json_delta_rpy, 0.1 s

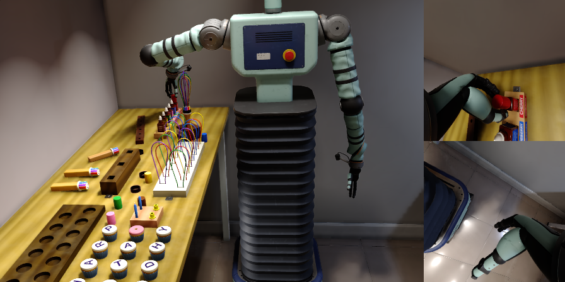R 56 -335 555, -67 24 -70, 64 -27 -72, 81, tips 13 -10 103, 18 89 104, 3 90 105. L 413 507 926, -14 -14 -98, -70 -68 20, 35, tips 13 -16 104, 20 -63 106, 6 -64 105. Base. Camera -1852 31 1588, 92 12 -37, 10 -99 -6

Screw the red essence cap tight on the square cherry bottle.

{"left": {"position": {"x": -0.3, "y": 0.2, "z": -1.0}, "rotation": {"roll": 0.0, "pitch": 0.0, "yaw": -0.4}, "grip": 0.33, "thumb": {"thumb_x": 0.0, "thumb_y": -4.0, "thumb_z": 0.0}, "index": {"index_x": 0.0, "index_y": 4.0, "index_z": 0.0}, "middle": {"middle_x": 0.0, "middle_y": 4.0, "middle_z": 0.0}}}
